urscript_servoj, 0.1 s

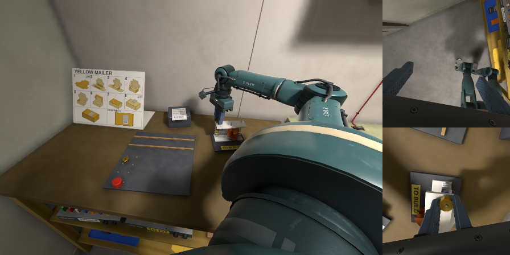R joints 28 87 -27 86 -92 90 -69, 377 -573 113, 1 0 -100, 91 -41 1, 22. L joints -14 126 26 89 125 -98 14, 402 422 358, 0 0 -100, 0 -100 0, 110. Torso joints 378. Base. Head -48 37. Camera 87 -63 500, 54 -60 -60, -74 -67 0
servoj([0.4852, 1.5222, -0.4779, 1.4953, -1.6118, 1.5666, -1.2051]) # right
rq_move(203) # right
servoj([-0.2388, 2.1946, 0.4530, 1.5484, 2.1782, -1.7168, 0.2423]) # left
rq_move(0) # left
set_torso([0.378])
set_base([0.000, 0.000, 0.0000])
set_head([-0.8383, 0.6445])

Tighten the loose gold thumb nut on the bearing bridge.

servoj([0.4855, 1.5188, -0.4785, 1.4939, -1.6160, 1.5665, -1.3164]) # right
rq_move(225) # right
servoj([-0.2406, 2.1978, 0.4545, 1.5458, 2.1800, -1.7175, 0.2419]) # left
set_base([0.000, 0.000, -0.0003])
